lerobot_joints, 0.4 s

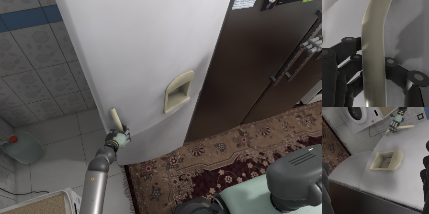R joints 148 67 -120 81 64 112 -150, 405 -313 600, -5 78 -62, 44 57 69, 126, tips 0 -75 145, 23 74 147, 0 74 147, -23 74 147. L joints 107 91 -118 115 -28 3 -8, 574 374 151, 67 -41 -62, 52 86 0, 0, tips 0 5 142, 23 -15 146, 0 -7 147, -23 8 139. Torso joints 916. Camera 69 393 1205, 47 -19 -86, -32 -95 4
{"right_j1.pos": 147.8, "right_j2.pos": 66.5, "right_j3.pos": -120.2, "right_j4.pos": 81.1, "right_j5.pos": 63.9, "right_j6.pos": 112.5, "right_j7.pos": -149.5, "right_grip.pos": 100, "right_thumb_x.pos": 0.0, "right_thumb_y.pos": -75.3, "right_thumb_z.pos": 145.1, "right_index_x.pos": 23.0, "right_index_y.pos": 73.6, "right_index_z.pos": 146.7, "right_middle_x.pos": 0.0, "right_middle_y.pos": 73.6, "right_middle_z.pos": 146.7, "right_ring_x.pos": -23.0, "right_ring_y.pos": 73.6, "right_ring_z.pos": 146.7, "left_j1.pos": 107.0, "left_j2.pos": 91.0, "left_j3.pos": -118.4, "left_j4.pos": 114.9, "left_j5.pos": -28.2, "left_j6.pos": 2.8, "left_j7.pos": -8.4, "left_grip.pos": 0, "left_thumb_x.pos": 0.0, "left_thumb_y.pos": 4.7, "left_thumb_z.pos": 141.8, "left_index_x.pos": 23.0, "left_index_y.pos": -14.5, "left_index_z.pos": 146.1, "left_middle_x.pos": 0.0, "left_middle_y.pos": -6.7, "left_middle_z.pos": 146.7, "left_ring_x.pos": -23.0, "left_ring_y.pos": 8.5, "left_ring_z.pos": 139.4, "t1.pos": 916.5}

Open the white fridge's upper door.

{"right_j1.pos": 147.8, "right_j2.pos": 66.4, "right_j3.pos": -120.2, "right_j4.pos": 81.0, "right_j5.pos": 63.9, "right_j6.pos": 112.4, "right_j7.pos": -149.6, "right_grip.pos": 100, "right_thumb_x.pos": 0.0, "right_thumb_y.pos": -75.3, "right_thumb_z.pos": 145.1, "right_index_x.pos": 23.0, "right_index_y.pos": 73.6, "right_index_z.pos": 146.8, "right_middle_x.pos": 0.0, "right_middle_y.pos": 73.6, "right_middle_z.pos": 146.8, "right_ring_x.pos": -23.0, "right_ring_y.pos": 73.6, "right_ring_z.pos": 146.8, "left_j1.pos": 108.9, "left_j2.pos": 100.6, "left_j3.pos": -118.2, "left_j4.pos": 128.5, "left_j5.pos": -33.7, "left_j6.pos": -0.2, "left_j7.pos": -10.6, "left_grip.pos": 0, "left_thumb_x.pos": 0.0, "left_thumb_y.pos": -13.1, "left_thumb_z.pos": 131.9, "left_index_x.pos": 23.0, "left_index_y.pos": -0.6, "left_index_z.pos": 140.0, "left_middle_x.pos": 0.0, "left_middle_y.pos": 10.2, "left_middle_z.pos": 139.2, "left_ring_x.pos": -23.0, "left_ring_y.pos": 10.7, "left_ring_z.pos": 139.1, "t1.pos": 916.2}
